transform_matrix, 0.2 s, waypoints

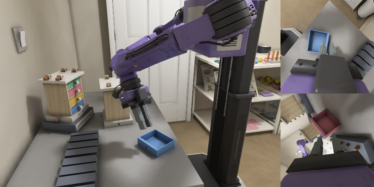R 483 -190 94, 13 87 -47, -36 -40 -84, 32. L 432 372 97, -26 43 -87, 85 52 0, 14. Base. Camera 520 936 428, -12 -92 -36, -99 14 -3
right matrix: 0.923 -0.361 0.132 0.483 -0.281 -0.398 0.873 -0.190 -0.263 -0.843 -0.469 0.094; gripper: 0.032
left matrix: -0.452 0.854 -0.258 0.432 0.739 0.520 0.428 0.372 0.500 0.003 -0.866 0.097; gripper: 0.014
base: 0.000 0.000 0.000

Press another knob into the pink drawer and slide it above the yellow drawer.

right matrix: 0.857 -0.497 0.136 0.451 -0.408 -0.492 0.769 -0.177 -0.315 -0.715 -0.625 0.103
left matrix: -0.452 0.854 -0.257 0.432 0.739 0.520 0.428 0.372 0.499 0.003 -0.866 0.097
